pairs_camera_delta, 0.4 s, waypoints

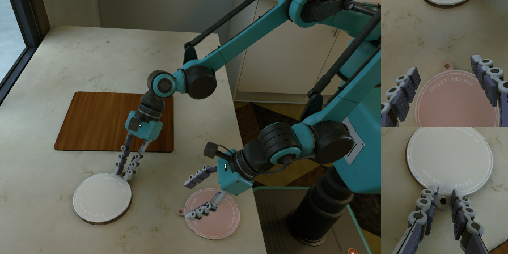R -179 118 795, -41 90 13, -84 -43 34, 20. L 4 172 702, -66 55 51, -4 -70 71, 75. Camera 682, 8 -71 -70

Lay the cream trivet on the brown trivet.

R: position x=+0 y=+0 z=+0 rotation rx=+0.1 ry=+0.0 rz=+0.0 grip=+25 | L: position x=-17 y=+16 z=+16 rotation rx=-0.5 ry=+0.3 rz=-0.4 grip=-39
